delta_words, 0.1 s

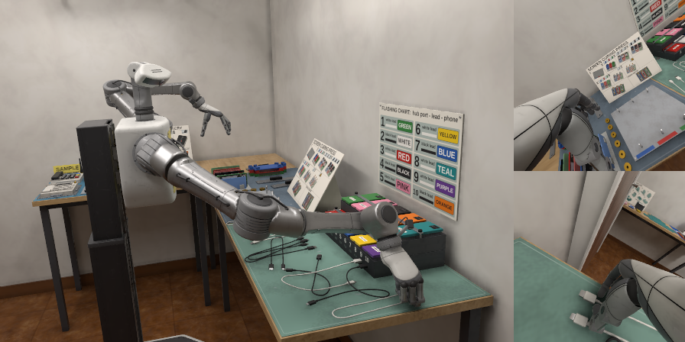R 374 629 1019, 10 98 15, 24 12 -96, 6, tips 17 35 122, 18 67 123, 7 47 80, -11 43 71. L -211 300 1990, 0 100 0, -97 0 -24, 104, tips 9 10 133, 25 -112 135, 6 -113 135, -11 -113 131. Base. Camera 633, -1 24 97, 100 5 0

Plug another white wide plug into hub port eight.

R down 2 away 1 close 1t500502500i500499501m500500500r500500500 L right 0 B500500500
